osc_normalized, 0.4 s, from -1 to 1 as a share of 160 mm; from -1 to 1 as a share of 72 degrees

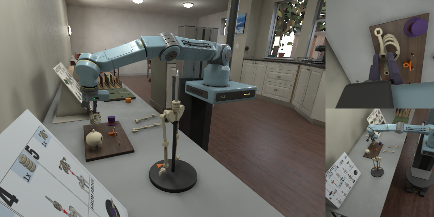R 123 -719 106, -27 -6 -96, -1 100 -7, 15. Camera 931 -744 363, -86 40 -31, 41 91 2

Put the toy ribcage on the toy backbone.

[0.167, 0.079, 0.413, 0.047, -0.038, 0.303, 1.00]
